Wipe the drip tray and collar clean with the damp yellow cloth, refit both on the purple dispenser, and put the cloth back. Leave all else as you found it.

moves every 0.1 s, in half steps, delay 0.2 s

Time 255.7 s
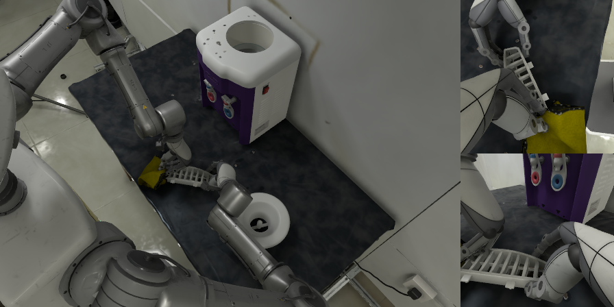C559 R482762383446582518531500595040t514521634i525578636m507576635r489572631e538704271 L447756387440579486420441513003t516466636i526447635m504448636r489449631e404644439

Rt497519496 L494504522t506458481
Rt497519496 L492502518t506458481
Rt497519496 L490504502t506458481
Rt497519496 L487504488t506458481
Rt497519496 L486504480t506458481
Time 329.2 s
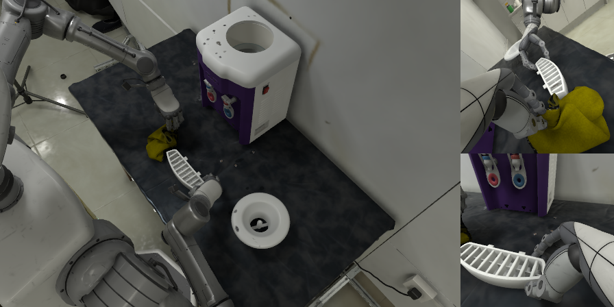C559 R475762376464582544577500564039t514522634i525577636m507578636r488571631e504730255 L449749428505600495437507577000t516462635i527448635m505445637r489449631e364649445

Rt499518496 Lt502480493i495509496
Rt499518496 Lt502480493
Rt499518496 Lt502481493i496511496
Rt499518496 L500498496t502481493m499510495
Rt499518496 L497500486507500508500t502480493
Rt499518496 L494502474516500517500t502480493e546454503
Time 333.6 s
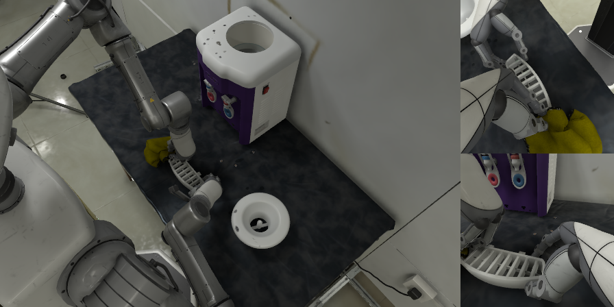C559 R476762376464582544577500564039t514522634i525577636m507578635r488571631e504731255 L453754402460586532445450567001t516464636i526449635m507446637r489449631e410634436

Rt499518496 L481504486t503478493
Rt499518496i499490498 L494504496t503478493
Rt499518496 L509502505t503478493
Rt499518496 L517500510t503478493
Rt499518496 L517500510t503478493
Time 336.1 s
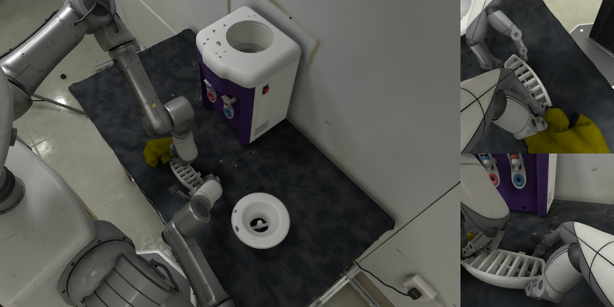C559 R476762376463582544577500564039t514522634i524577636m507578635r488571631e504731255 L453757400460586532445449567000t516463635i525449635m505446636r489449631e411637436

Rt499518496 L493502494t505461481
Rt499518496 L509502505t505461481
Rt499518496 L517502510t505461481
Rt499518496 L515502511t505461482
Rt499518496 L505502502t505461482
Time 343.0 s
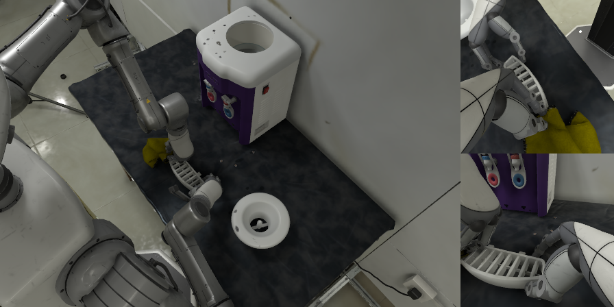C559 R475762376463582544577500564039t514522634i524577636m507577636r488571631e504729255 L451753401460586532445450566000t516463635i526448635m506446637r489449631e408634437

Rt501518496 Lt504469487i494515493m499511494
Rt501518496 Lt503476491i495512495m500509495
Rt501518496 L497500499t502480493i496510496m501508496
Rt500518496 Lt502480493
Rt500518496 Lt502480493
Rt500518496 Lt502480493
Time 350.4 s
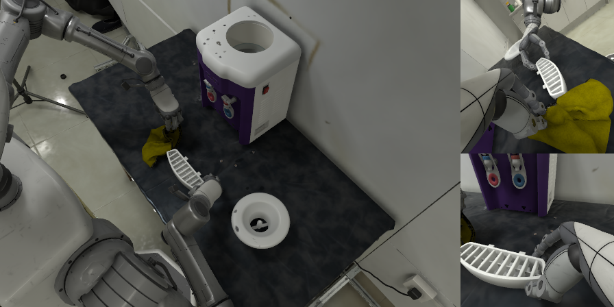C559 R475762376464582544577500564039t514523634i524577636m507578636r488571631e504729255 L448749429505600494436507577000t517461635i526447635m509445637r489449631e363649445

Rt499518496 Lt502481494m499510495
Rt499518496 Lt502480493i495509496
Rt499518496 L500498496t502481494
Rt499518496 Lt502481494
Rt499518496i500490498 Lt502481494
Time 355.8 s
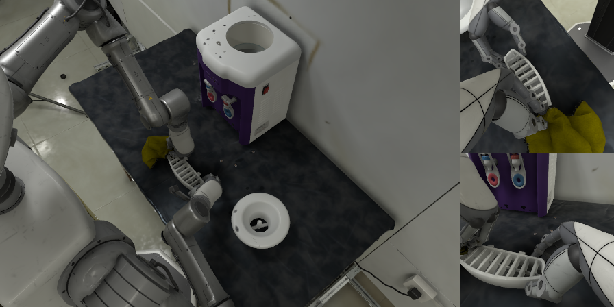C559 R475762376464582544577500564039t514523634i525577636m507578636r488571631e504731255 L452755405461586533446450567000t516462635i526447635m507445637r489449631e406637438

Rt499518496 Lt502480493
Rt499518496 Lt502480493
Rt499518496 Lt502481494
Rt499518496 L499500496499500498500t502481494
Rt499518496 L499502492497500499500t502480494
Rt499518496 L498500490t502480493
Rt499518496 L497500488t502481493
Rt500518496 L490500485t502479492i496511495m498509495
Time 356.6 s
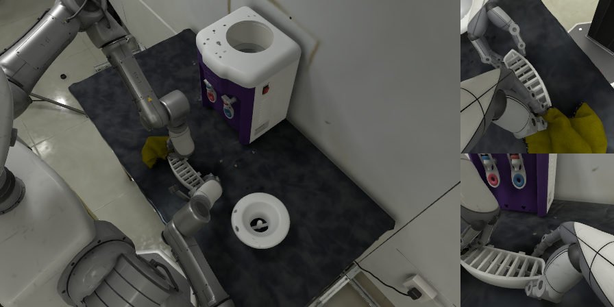C559 R475762376464582544577500564039t514523634i525577636m507578636r488571631e504731255 L452755404461586532445451568000t516462635i526447635m507445637r489449631e406638438

Rt500518496 L484502483t502480493
Rt500518496 L494502491t502479492
Rt500518496 L509500505t502481494i495510496m500509496
Rt500518496 L517500510t502481494
Rt500518496 L517502510t502481494
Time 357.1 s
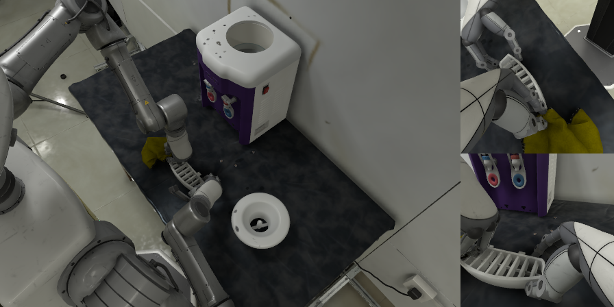C559 R475762376464582544577500564039t514523634i525577636m507578636r488571631e504731255 L451756402461586532445451568000t516462635i527447635m506445637r489449631e406639438

Rt500518496i498489498 L505500502t502481493
Rt500518496 L489500489t502481493i497511495
Rt500518496 L481502484t502481493
Rt500518496 L481502484t502481493
Rt500518496i499490498 L495500493t502479493i497512495
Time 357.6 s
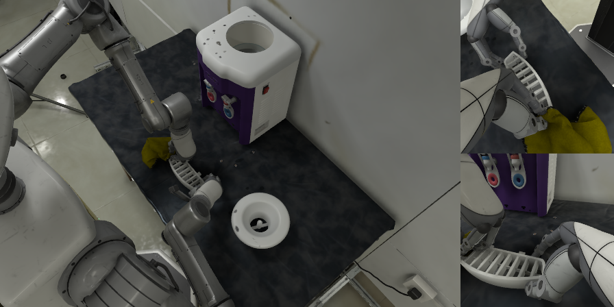C559 R475762376463582544577500564039t514523634i524577636m507578636r488571631e504731255 L452756402461586532446451568000t516462635i525447635m507446637r489449631e406639438

Rt500518496 L509502505t503475491i496514494m499510495
Rt500518496 L515502511t503472489i495516493m499511494
Rt500518496 L517500510t502479492i496512495m500509495
Rt500518496 L505500502t503477492i497513495
Rt500518496 L490500491t503475491i496514494m499510495
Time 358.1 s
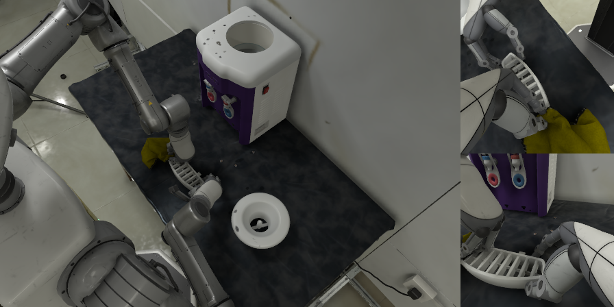C559 R475762376463582544577500564039t514523634i524577636m507578636r488571631e504731255 L453757402461586532446451568000t516462635i525446636m506446637r489449631e408639438

Rt500518496 L481502484t503472489i494515493m498511494
Rt500518496 L481502484t504468486i495517492m499512493
Rt500518496 L493502494t504465484i495519491m500512493
Rt500518496 L508502503t505462482i493519490m498513492
Rt500518496 L514502509t505463482i493520490
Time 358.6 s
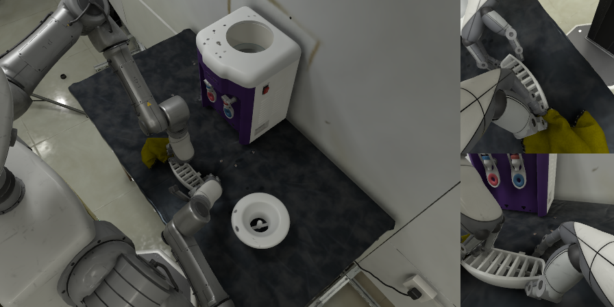C559 R475762376463582544577500564039t514523634i524577636m507578636r488571631e504731255 L451757400461586532445451568000t516462635i526448635m509446637r489449631e406640438

Rt499518496 L517502510t505463483
Rt499518496 L505502502t505463483
Rt499518496 L490502491t505463483
Rt499518496 L481502484t505463482
Rt499518496 L481502484t505463482
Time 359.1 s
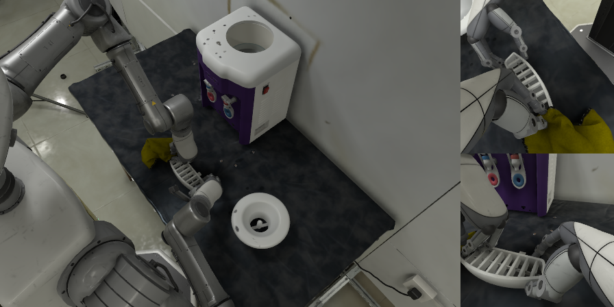C559 R476762376464582544577500564039t514523634i524577636m507578636r488571631e504731255 L454757402461586532445451568000t517461635i526447635m507446637r489449631e408640438

Rt499518496 L493502492t505463482
Rt499518496 L506502504t505463482
Rt499518496 L514502509t505463482
Rt499518496 L517502510t505463483
Rt499518496 L505502502t505463483
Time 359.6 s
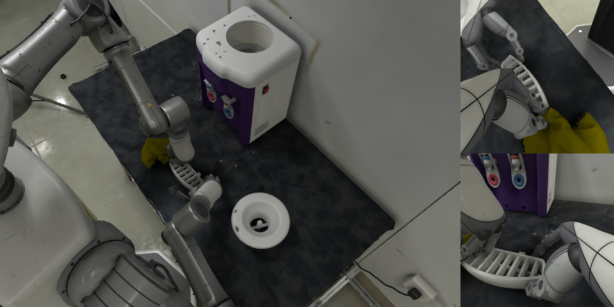C559 R475762376464582544577500564039t514523634i524577636m507578636r488571631e504731255 L453757401461586532445451568000t517461635i526447635m507446637r489449631e408640438

Rt499518496 L490502491t505463482
Rt499518496 L487502490t505463482
Rt499518496i500490498 Lt505463482
Rt499518496 Lt505463482
Rt499518496 Lt505463482
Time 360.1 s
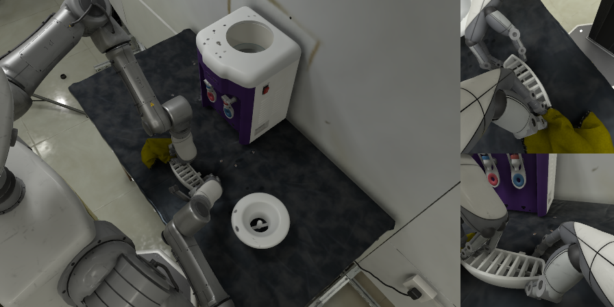C559 R475762376464582544577500564039t514523634i524577636m507578636r488571631e504731255 L453757401461586532445451568000t517461635i526447635m507446637r489449631e408641438

Rt499518496 L497502499t505463483
Rt499518496 L503502501t505463483
Rt499518496 L508502503501500502500t505463482
Rt499518496 L501502497t505463482
Rt499518496 L491502488t505463482
Rt499518496 L482502481t505463482
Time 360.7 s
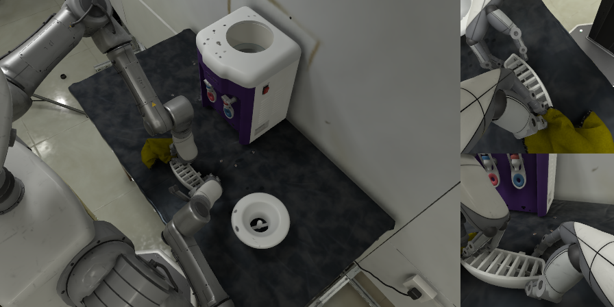C559 R476762376464582544577500564039t514523634i525577636m507578636r488571631e504731255 L454757401460586532446450567000t517461635i526447635m507446637r489449631e409640437

Rt499518496 L479502480t505463482
Rt499518496 L491502493t505463482
Rt499518496 L507504506t505463482
Rt499518496 L518504512t505463482
Rt499518496 L520502512t505463483
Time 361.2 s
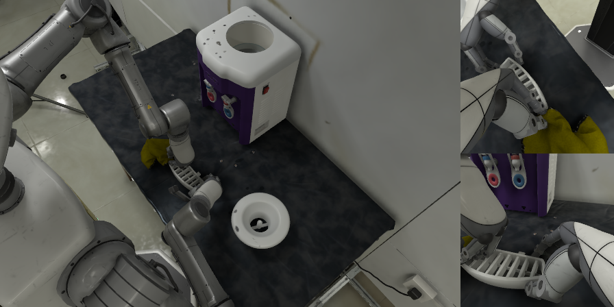C559 R475762376464582544577500564039t514523634i525577636m507578636r488571631e504731255 L453757399460586532446450567000t517461635i526447635m507446637r489449631e408641437

Rt499518496 L504502500t505463483
Rt499518496 L489502489t505463482
Rt499518496 L480502482t505463482
Rt499518496 L479502480t505463482
Rt499518496 L493502492t505463482
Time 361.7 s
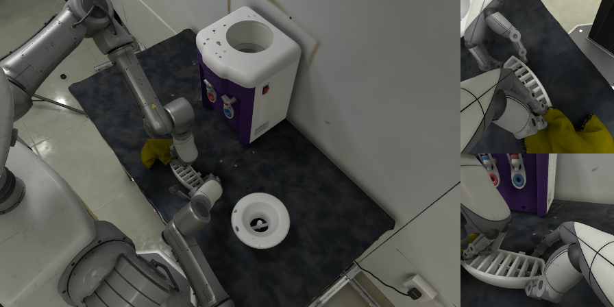C559 R476762376464582544577500564039t514523634i525577636m507578636r488571631e504731255 L453757398460586532446450567000t517461635i526447635m507446637r489449631e409641437

Rt499518496 L508504503t505463482
Rt499518496 L515504511t505463482
Rt499518496 L518502512t505463482
Rt499518496 L505502502t505463482
Rt499518496 L489502489t505463482
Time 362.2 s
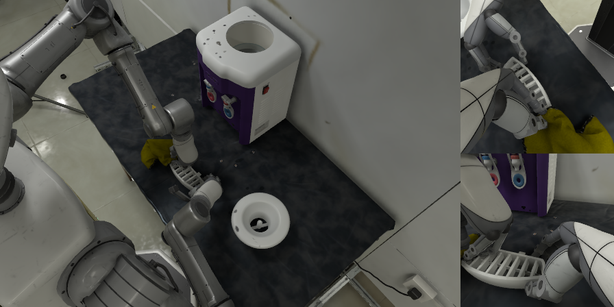C559 R476762376463582544577500564039t514523634i525577636m507578636r488571631e504731255 L455757399460586532446450567000t517461635i526447635m507446637r489449631e410641437

Rt500518496 L480504482t505463482
Rt500518496 L478504483t505463482
Rt500518496 L491502493t505463482
Rt500518496 L506504504t505463482
Rt500518496 L517504510t505463482
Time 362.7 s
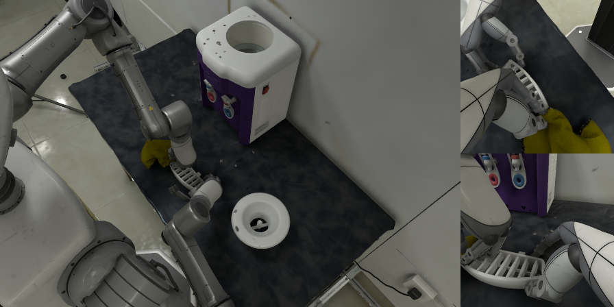C559 R475762376464582544577500564039t514523634i525577636m507578636r488571631e504731255 L453757397460586532446450567000t517461635i526447635m507446637r489449631e409642437

Rt500518496 L518502512t505463483
Rt500518496 L505502502t505463483
Rt500518496 L492502490t505463483
Rt500518496 L489502489t505463483
Rt500518496 L493502492t505463483
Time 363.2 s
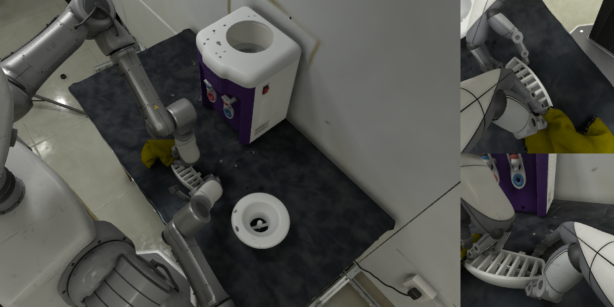C559 R476762376464582544577500564039t514523634i525577636m507578636r488571631e504731255 L455757398460586532446449567000t517461635i526447635m507446637r489449631e410642437

Rt500518496 Lt505463482
Rt500518496 Lt505463482
Rt500518496 L497502497t505463483
Rt500518496 L488488509t505463483
Rt500518496 L482474525497500497500t505463482
Rt500518496 L480474547488500486500t505463482
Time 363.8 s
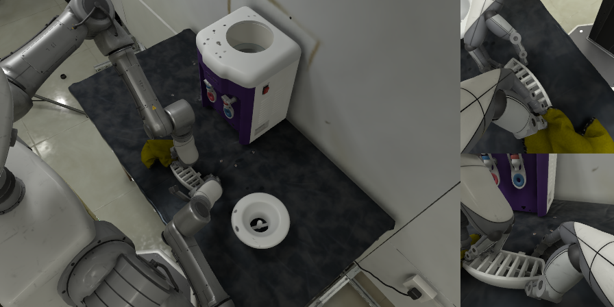C559 R476762376463582544577500564039t514523634i525577636m507578636r488571631e504731255 L454756399460586532446450567000t517461635i526447635m507446637r489449631e409641437

Rt500518496 L481478561476500473500t504469487i494517492m499512494
Rt500518496 L480482575469502465500t504470487
Rt500518496 L480486584465502462500t504467485i494519491m498513493
Rt500518496 L484488579469502465500t505464482i494522489m496514492
Rt500518496 L488488572472502468500t505464482
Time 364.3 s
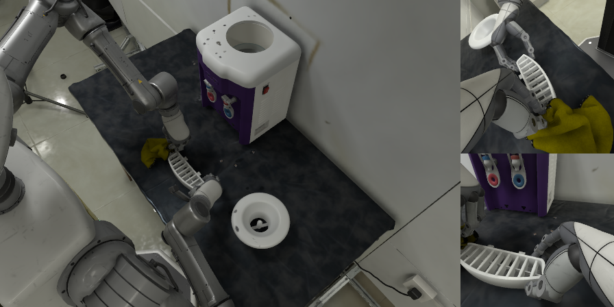C559 R475762376463582544577500564039t514523634i525577636m507578636r488571631e504731255 L450751415484598512438480576000t517461635i525446636m510445637r489449631e382638445

Rt500518496 L489490554479502474500t505464482
Rt500518496 L491494536484500483500t505464483
Rt500518496 L494496517492500490500t505464483
Rt500518496 Lt504466484i494520490m496514492
Rt500518496 L501498497t503474490i495516493m497511494
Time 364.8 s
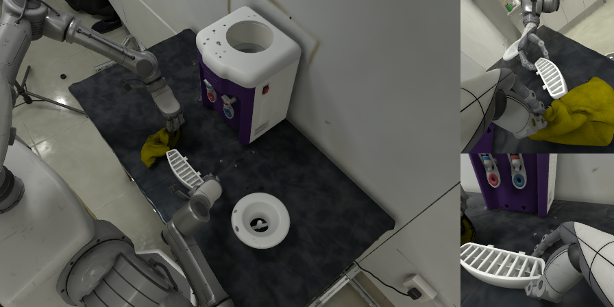C559 R475762376464582544577500564039t514523634i525577636m507578636r488571631e504731255 L449749428505600494437508577000t517460634i525446636m509445637r489449631e362650445

Rt500518496 L501498497t502482494i497512495m497509495
Rt500518496 Lt502482494i494510496
Rt500518496 Lt502482494
Rt500518496 Lt502482494
Rt500518496 L500500496t502481493i496512495
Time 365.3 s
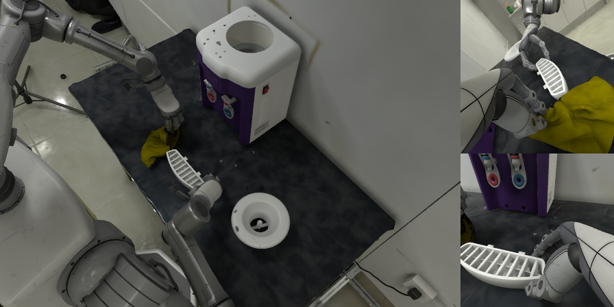C559 R475762376464582544577500564039t514523634i525577636m507578636r488571631e504731255 L449749428505600494437508577000t517461635i526446636m507445637r489449631e362651445

Rt500518496 Lt502481493i497512495
Rt500518496 Lt502481493
Rt500518496 Lt502482494
Rt500518496 Lt502482493
Rt500518496 L501504497501500502500t502482493
Rt500518496 L505516496501500504500t502481493e520502501
Rt500518496 L507524495503500503500t502481494
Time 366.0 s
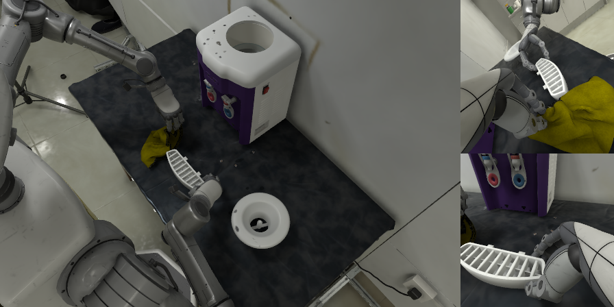C559 R475762376464582544577500564039t514523634i525577636m507578636r488571631e504731255 L449749428505600494437507577000t517461635i526446636m507445637r489449631e363651445

Rt500518496 L507528495505500502500t502481494
Rt500518496 L506528493503500503500t502481494
Rt500518496 L506528493503500503500t502481494
Rt501518496i499489497 L506528493506498504500t502481494
Rt501518496 L507526495t502481493
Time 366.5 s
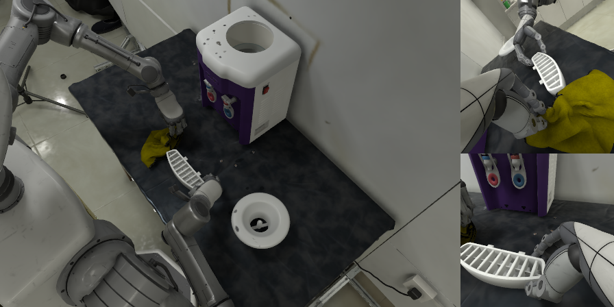C559 R475762376464582544577500564039t514523634i525577636m507578636r488571631e504730255 L451757427502600497437504578000t517461635i526447636m507445637r489449631e368654445

Rt501518496 L505518496503500503500t502480493m499510495
Rt501518496i499490498 Lt502481493m499509495
Rt501518496 L501502497t502478492i495513495m498510495
Rt501518496 Lt503474490i495515493m498511494
Rt501518496 Lt503471488i495517492m499512493
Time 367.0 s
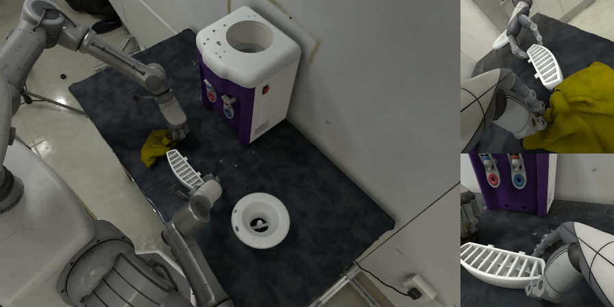C559 R475762376464582544577500564039t514523634i525577636m507578636r488571631e504730255 L452762427499600500437500577000t517461635i526446636m508445637r489449631e372655445

Rt501518496 L497502499t504467485i495518491m499513493
Rt501518496 L499498498t504466485i495519491
Rt501518496 Lt504467485
Rt501518496 Lt504467485
Rt501518496 Lt504467485
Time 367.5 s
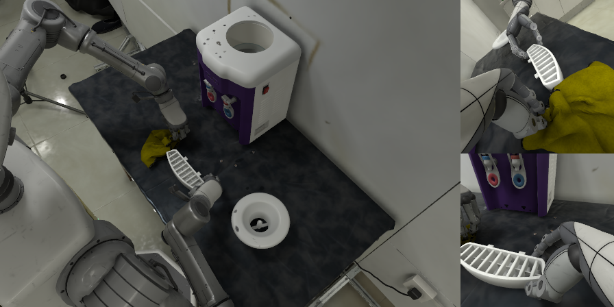C559 R475762376464582544577500564039t514523634i525577636m507578636r488571631e504730255 L452761427499600500437500577000t517460635i525446636m505446637r489449631e372655445

Rt501518496 L499498498t504467485
Rt501518496 Lt504467485
Rt501518496 Lt504467485
Rt501518496 Lt504467485
Rt501518496 Lt504468485r500499500
Rt501518496 Lt501482492i498507497m502500497r500489502
Rt501518496 Lt497509499i501481502m502481500r500474503
Rt501518496 Lt495529500i501466501m502464500r500466501
Rt501518496 Lt494534500i500466499m501469499
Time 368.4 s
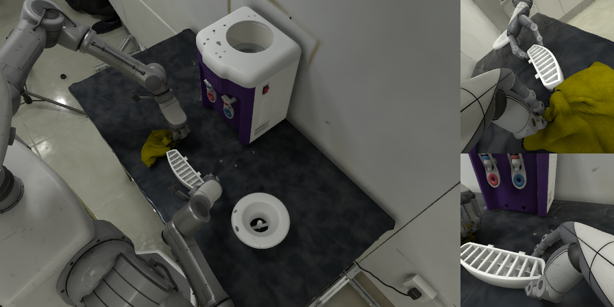C559 R475762376464582544577500564039t514523634i525577636m507578636r488571631e504730255 L452761427499600500437500577003t517460633i525442636m506441636r489436633e372655445

Rt501518496 Lt495530499i498480498m500484499r500489498
Rt501518496 Lt497519497i499491498m500492499r500491498
Rt501518496 Lt498512498
Rt501518496 Lt499505499
Rt501518496 Lt500501500
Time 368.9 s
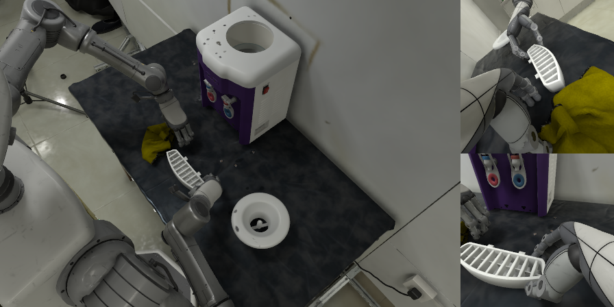C559 R475762376464582544577500564039t514523634i525577636m507578636r488571631e504730255 L452761427499600500437500577077t510500632i525407635m507407635r488407631e372655445

Rt501518496 Lt500497500
Rt501518496 Lt501496501
Rt501518496 L499496498t501494501
Rt501518496 L494482500t501494501
Rt501518496 L491468504t501494500
Rt501518496 L490458506499500498500t501496500
Rt501518496 L488454507t500498501
